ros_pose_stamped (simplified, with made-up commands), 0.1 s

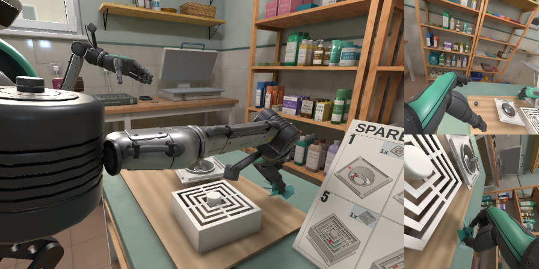R 516 -528 67, 47 -30 -83, 53 85 -1, 11, tips 15 29 125, 15 66 125, 7 44 66, -10 42 59, -22 41 53. L 491 7 299, -2 -78 -63, -99 11 -11, 96, tips 15 12 123, 21 -106 124, 4 -106 125, -13 -107 122, -28 -104 102. Camera 18 -710 338, 73 62 -28, 65 -76 1
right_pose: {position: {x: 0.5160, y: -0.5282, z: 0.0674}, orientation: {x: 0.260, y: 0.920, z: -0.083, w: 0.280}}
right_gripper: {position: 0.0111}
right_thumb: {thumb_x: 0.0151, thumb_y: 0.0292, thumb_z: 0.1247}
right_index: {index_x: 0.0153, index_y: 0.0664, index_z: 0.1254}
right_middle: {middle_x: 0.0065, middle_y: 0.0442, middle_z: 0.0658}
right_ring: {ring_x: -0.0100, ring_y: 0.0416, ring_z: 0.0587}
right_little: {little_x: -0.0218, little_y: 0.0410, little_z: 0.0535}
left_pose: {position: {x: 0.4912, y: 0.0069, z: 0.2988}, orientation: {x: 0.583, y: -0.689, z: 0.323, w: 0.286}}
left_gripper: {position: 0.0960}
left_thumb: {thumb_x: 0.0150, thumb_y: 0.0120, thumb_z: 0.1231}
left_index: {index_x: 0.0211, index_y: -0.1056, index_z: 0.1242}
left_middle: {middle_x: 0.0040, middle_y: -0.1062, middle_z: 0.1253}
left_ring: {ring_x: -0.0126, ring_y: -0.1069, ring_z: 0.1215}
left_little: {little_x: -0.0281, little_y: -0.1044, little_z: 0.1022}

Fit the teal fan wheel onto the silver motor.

right_pose: {position: {x: 0.5154, y: -0.5277, z: 0.0719}, orientation: {x: 0.260, y: 0.920, z: -0.084, w: 0.280}}
right_gripper: {position: 0.0000}
right_thumb: {thumb_x: 0.0157, thumb_y: 0.0350, thumb_z: 0.1235}
right_index: {index_x: 0.0159, index_y: 0.0603, index_z: 0.1241}
right_middle: {middle_x: 0.0065, middle_y: 0.0443, middle_z: 0.0661}
right_ring: {ring_x: -0.0105, ring_y: 0.0421, ring_z: 0.0578}
right_little: {little_x: -0.0216, little_y: 0.0410, little_z: 0.0537}
left_pose: {position: {x: 0.4913, y: 0.0069, z: 0.2988}, orientation: {x: 0.583, y: -0.689, z: 0.323, w: 0.286}}
